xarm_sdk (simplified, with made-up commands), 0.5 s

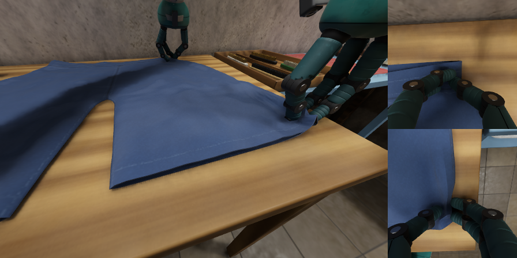R 344 -166 818, 1 0 -100, 28 -96 0, 11, tips 0 -23 146, 12 6 147, -12 4 147. L 702 71 819, 29 12 -95, 19 -98 -6, 0, tips 0 3 144, 12 -3 146, -12 -24 146. Base. Head 0 40. Camera 180 0 916, 77 0 -64, 0 -100 0
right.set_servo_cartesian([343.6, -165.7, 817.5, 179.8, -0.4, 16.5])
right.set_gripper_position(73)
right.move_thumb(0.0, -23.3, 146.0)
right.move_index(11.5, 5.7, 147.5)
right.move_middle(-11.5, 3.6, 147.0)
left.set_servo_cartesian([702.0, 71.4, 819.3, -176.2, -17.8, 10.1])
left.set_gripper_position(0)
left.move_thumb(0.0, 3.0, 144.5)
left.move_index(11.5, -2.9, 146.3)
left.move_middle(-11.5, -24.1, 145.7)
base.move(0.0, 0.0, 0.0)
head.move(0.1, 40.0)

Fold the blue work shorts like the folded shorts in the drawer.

right.set_servo_cartesian([343.5, -166.5, 815.3, 179.6, -0.2, 16.5])
right.set_gripper_position(0)
right.move_thumb(0.0, 6.8, 132.6)
right.move_index(11.5, -17.6, 135.2)
right.move_middle(-11.5, -18.1, 134.5)
left.set_servo_cartesian([702.5, 71.8, 815.3, -176.5, -17.8, 10.1])
left.move_thumb(0.0, -21.3, 130.1)
left.move_index(11.5, 19.5, 134.7)
left.move_middle(-11.5, -3.2, 139.6)
base.move(-0.1, 0.1, 0.0)
